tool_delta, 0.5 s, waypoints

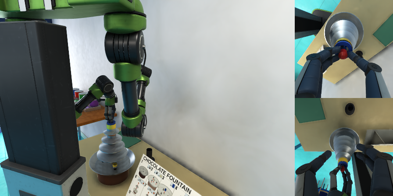R -94 340 1010, -11 99 -4, 71 5 -70, 60, tips 0 -39 145, 12 38 147, -12 38 147. L -213 398 925, -1 100 -1, 19 1 98, 17, tips 0 18 146, 12 -17 146, -12 -17 147. Base. Camera 810, 1 28 96, 100 -2 0

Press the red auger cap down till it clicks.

R501501500500500500501t500500500i500500500m500499500 L500499480499500499506t500503500i500498500m500496500 B500499500
